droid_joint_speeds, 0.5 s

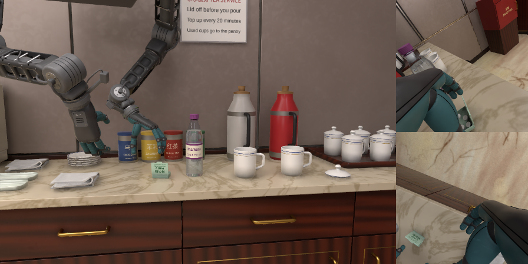R joints -6 12 -40 94 37 -90 65, 180 17 189, -81 47 -36, 35 -10 -93, 66, tips 14 6 125, 21 87 126, 4 88 125, -12 88 122. L joints -52 13 -39 94 -72 -69 141, 20 167 103, 14 -2 -99, -50 -87 -5, 83, tips 15 2 124, 21 -96 125, 4 -96 125, -12 -96 122. Torso joints 743. Base. Camera 1098 -53 317, -93 35 -14, 36 93 0

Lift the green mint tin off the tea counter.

[0.04, 0.01, -0.09, -0.15, 0.19, 0.09, 0.03, 0.30, 0.000, 0.000, 0.000, 0.000, 0.000, 0.000, 0.000, 0.000, 0.000, 0.000, 0.000, 0.000, 0.08, 0.01, -0.15, -0.25, 0.02, -0.11, 0.32, 0.13, 0.000, 0.000, 0.000, 0.000, 0.000, 0.000, 0.000, 0.000, 0.000, 0.000, 0.000, 0.000, -0.001, 0.000, 0.000, 0.000]
